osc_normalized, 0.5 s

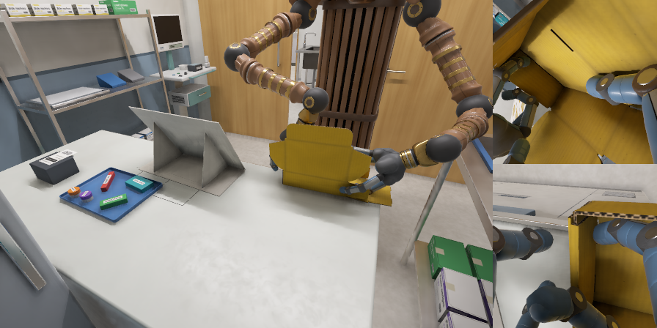R 646 -106 36, 1 -30 -95, 69 70 -21, 0, tips 0 -45 179, 46 -7 180, -1 -27 110, -45 0 179. L 657 115 47, 7 -83 -55, -4 55 -83, 107, tips 0 30 177, 101 0 178, 0 -97 179, -63 2 179. Base. Camera 1441 142 549, -76 -40 -52, -45 89 -4

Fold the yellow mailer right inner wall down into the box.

[0.001, -0.005, -0.055, 0.000, 0.000, 0.000, 0.99, 0.000, 0.000, 0.000, 0.000, 0.000, 0.000, 0.019, 0.016, 0.041, 0.000, 0.000, 0.000, 0.000, 0.000, 0.000, 0.000, 0.000, 0.000, -0.40, 0.000, 0.095, 0.028, -0.012, 0.004, 0.011, 0.000, 0.000, 0.000, 0.065, -0.047, -0.017, 0.000, 0.000, 0.000]
